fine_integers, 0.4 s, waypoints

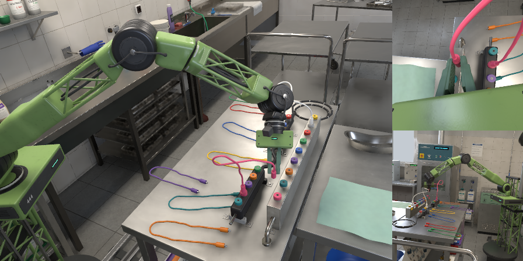R 1039 -83 176, -10 -65 -75, -99 15 0, 14. Base. Camera 916 -822 829, -11 84 -53, 99 6 -12
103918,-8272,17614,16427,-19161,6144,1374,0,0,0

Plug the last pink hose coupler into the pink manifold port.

104755,-11111,15442,14940,-18438,7031,0,13,5,0
